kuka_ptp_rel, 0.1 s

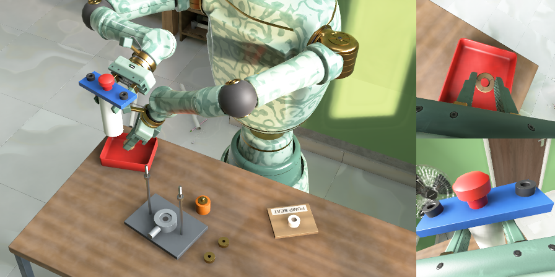R joints 94 31 -77 121 55 -109 -66, 585 -82 354, 95 6 -31, 6 -100 -1, 48. L joints 101 -10 -122 86 -133 41 55, 451 -183 54, 31 -47 -83, -83 -56 0, 31. Torso joints 303. Base. Camera 1299 878 1394, -53 -47 -70, -67 74 1

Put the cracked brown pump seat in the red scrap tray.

R: GRIP(39.8)
L: PTP_REL {A1 -1.05, A2 -0.13, A3 -0.33, A4 -0.79, A5 -0.72, A6 -0.28, A7 0.10}
L: GRIP(26.7)
